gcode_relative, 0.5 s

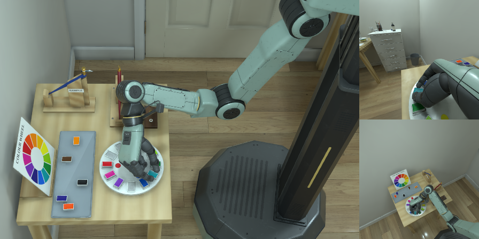R 428 344 32, -57 16 -81, 32 95 -3, 5, tips 20 39 149, 21 73 150, 8 53 83, -13 49 74. Camera 279 1141 1460, 6 -58 -81, -98 -18 6

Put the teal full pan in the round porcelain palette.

G91 G1 X1.5 Y-0.3 Z-1.7 A1.1 B3.8 C0.2 S0.0
